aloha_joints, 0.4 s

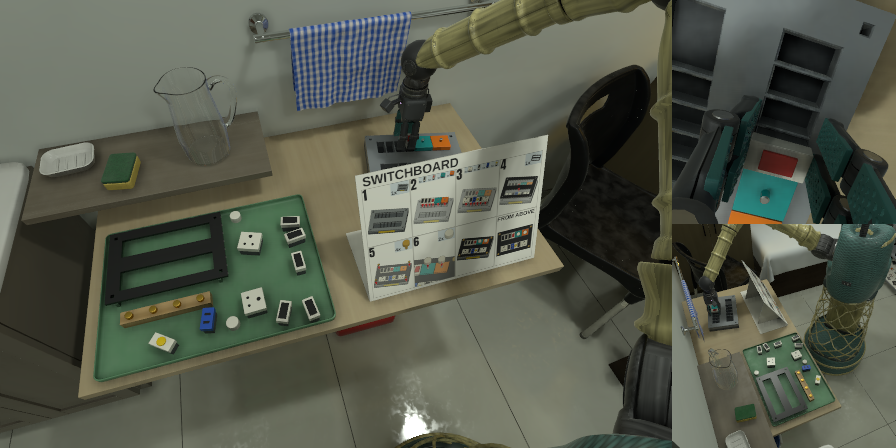R joints 147 49 -12 91 -43 -48 -47, 646 -705 75, 0 1 -100, 60 -80 -1, 46. Torso joints 561. Base. Camera 367 64 800, 31 -47 -82, -83 -55 0
[2.564, 0.855, -0.207, 1.586, -0.748, -0.836, -0.820, 0.41, 0.561, 0.000, 0.000, 0.000]

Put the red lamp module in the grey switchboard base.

[2.544, 0.860, -0.202, 1.584, -0.750, -0.822, -0.820, 0.31, 0.560, 0.000, 0.000, 0.000]
